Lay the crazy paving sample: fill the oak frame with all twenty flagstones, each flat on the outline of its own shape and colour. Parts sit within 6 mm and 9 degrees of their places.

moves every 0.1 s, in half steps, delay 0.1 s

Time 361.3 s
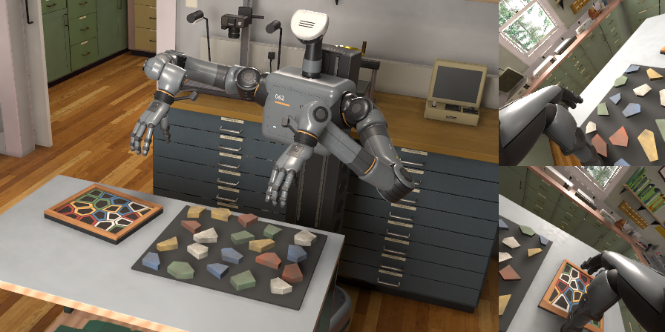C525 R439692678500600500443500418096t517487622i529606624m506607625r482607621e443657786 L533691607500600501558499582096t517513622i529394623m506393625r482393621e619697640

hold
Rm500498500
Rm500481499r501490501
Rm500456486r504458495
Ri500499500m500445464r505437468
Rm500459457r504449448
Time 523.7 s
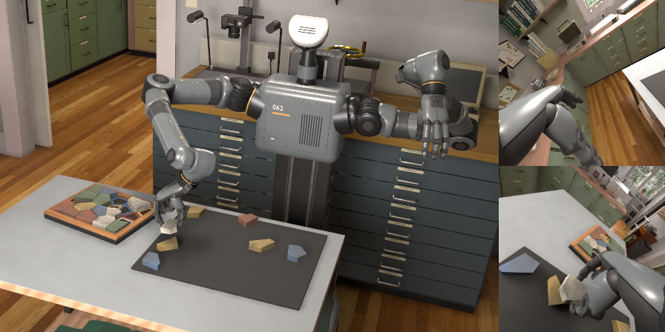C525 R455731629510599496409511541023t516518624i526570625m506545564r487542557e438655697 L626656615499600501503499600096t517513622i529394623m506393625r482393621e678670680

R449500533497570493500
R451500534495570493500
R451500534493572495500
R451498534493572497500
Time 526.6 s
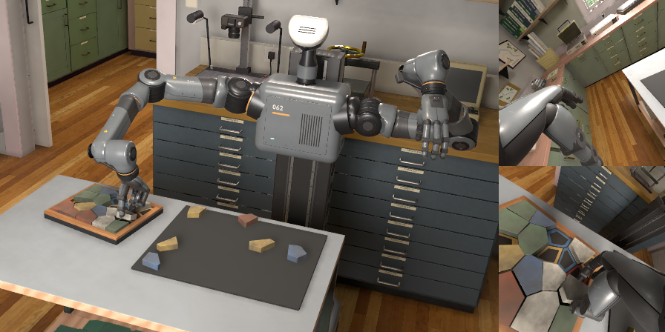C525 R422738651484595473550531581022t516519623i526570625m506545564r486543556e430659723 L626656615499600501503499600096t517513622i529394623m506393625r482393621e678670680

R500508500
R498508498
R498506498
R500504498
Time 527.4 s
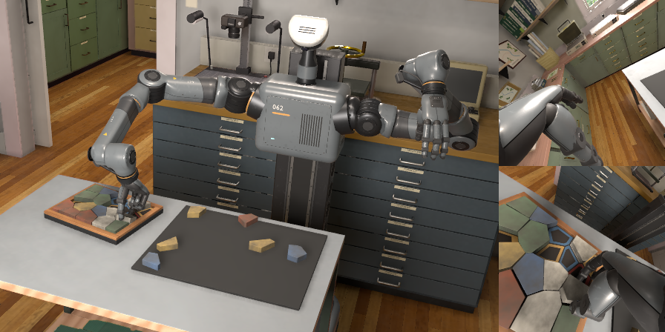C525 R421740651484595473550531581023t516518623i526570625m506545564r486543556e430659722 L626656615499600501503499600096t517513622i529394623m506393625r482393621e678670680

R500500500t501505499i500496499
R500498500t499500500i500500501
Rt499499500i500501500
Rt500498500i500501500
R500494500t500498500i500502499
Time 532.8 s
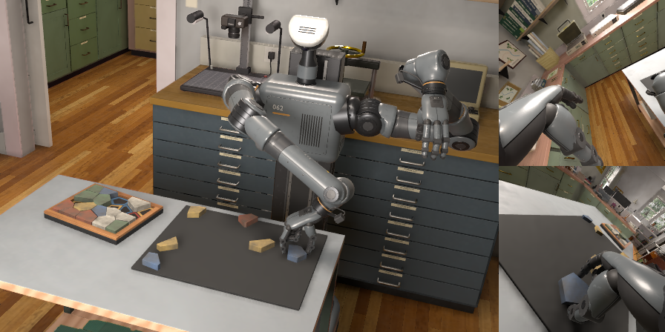C525 R549743619498600500400498504035t517511624i527580625m506544575r487540567e508658659 L626656615499600501503499600096t517513622i529394623m506393625r482393621e678670680

Rt500504500i500495500
Rt500503500i500495500
Rt500501500i500499500m500500499r500500499
Rt500505499i500495499m500500498r500500498
Rt500508500i499493499m500500497r500500497
R500498500m500500497r500500497
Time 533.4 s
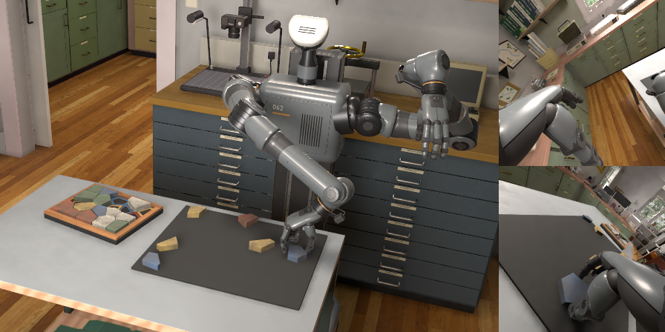C525 R549743619498600500400498504030t517514624i526576625m506544575r487540566e508658659 L626656615499600501503499600096t517513622i529394623m506393625r482393621e678670680

R500492500t501509500i499492499m500500497r500500497
R500484500i499491499m500500497r500500497
R500472500t502509499m500500497r500500497
R498464500m500500497r500500497
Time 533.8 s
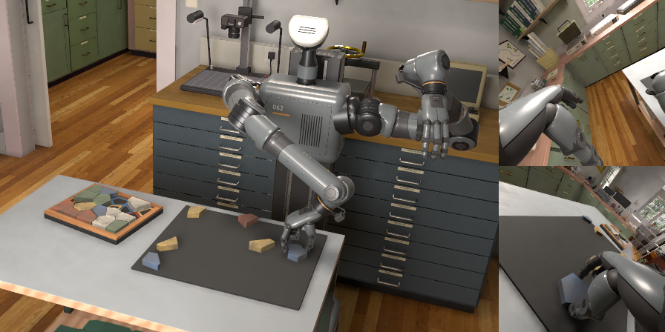C525 R549742619498600500400498504028t516515624i526575625m506544571r487540562e507657659 L626656615499600501503499600096t517513622i529394623m506393625r482393621e678670680

R496462501500502500500
R489466506500506500500m500500497r500501497
R469476515500512500500
R449486523500520500500m500500497r500501498
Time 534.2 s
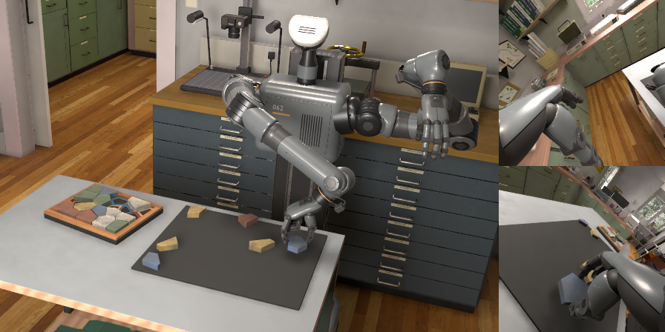C525 R548734619498600500400498506028t516515624i526575625m506544567r487541559e505652659 L626656615499600501503499600096t517513622i529394623m506393625r482393621e678670680

R425496533500530500500
R405498541502538500500m500501498r500501499
R392500547502542500500
R389500550502544500500
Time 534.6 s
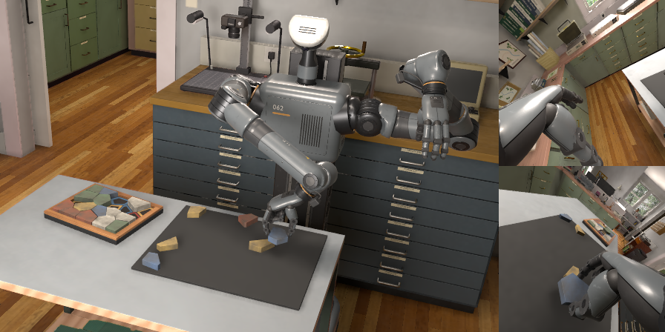C525 R532732626498600500404498527028t517515624i526575625m506544564r487542557e490650660 L626656615499600501503499600096t517513622i529394623m506393625r482393621e678670680

R389500550502544500500
R387500550502546500500
R385500552502546502500e407488554
R387500552502546500500e413488561
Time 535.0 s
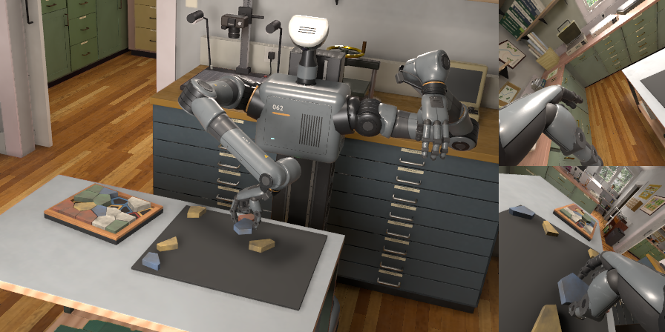C525 R508732637499600501418499557028t517515624i526575625m506545564r486542557e468648669 L626656615499600501503499600096t517513622i529394623m506393625r482393621e678670680

R387500550502546500500
R387500552502546500500
R389500550500544502500
R387500550500544502500
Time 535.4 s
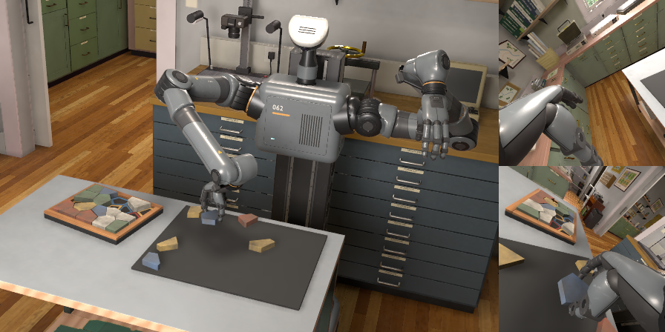C525 R484732649499600501442498581028t517515624i526575625m506545564r486542557e449646684 L626656615499600501503499600096t517513622i529394623m506393625r482393621e678670680

R387500550502544500500
R389498550502544500500e458494586
R387498552502546500500e466494583
R389498550500546502500
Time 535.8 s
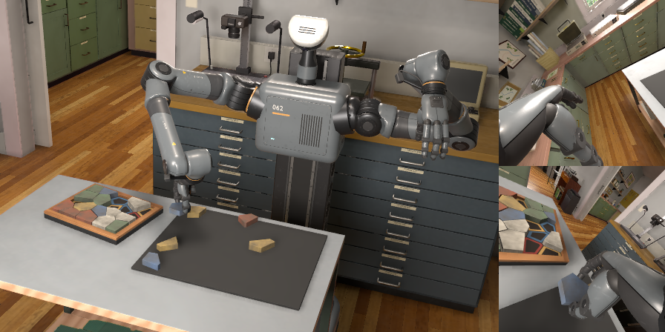C525 R459733660500600502472498596028t517515624i526575625m506545564r486542557e437646704 L626656615499600501503499600096t517513622i529394623m506393625r482393621e678670680

R388500552500544502500
R389500550500544500500
R391498549502544500500
R396498546502540502500
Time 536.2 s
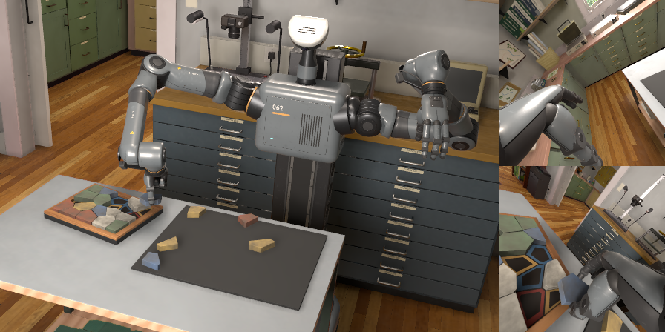C525 R435733671501600501506499600028t517515624i526575625m506545564r486542557e432646721 L626656615499600501503499600096t517513622i529394623m506393625r482393621e678670680

R411500540500534502500
R426502535500530502500
R449506523500520502500
R469508515500512502500
